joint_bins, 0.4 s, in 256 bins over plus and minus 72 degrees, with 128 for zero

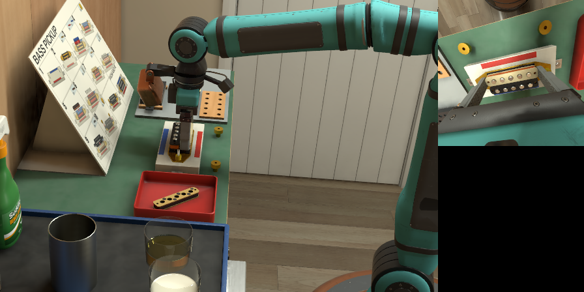R joints 8 -5 108 0 77 -11, 595 -72 49, 0 0 -100, -5 100 0, 104. Camera 448 1371 858, 4 -86 -50, -99 -9 7

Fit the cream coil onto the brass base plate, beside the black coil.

128 128 128 128 128 128 255
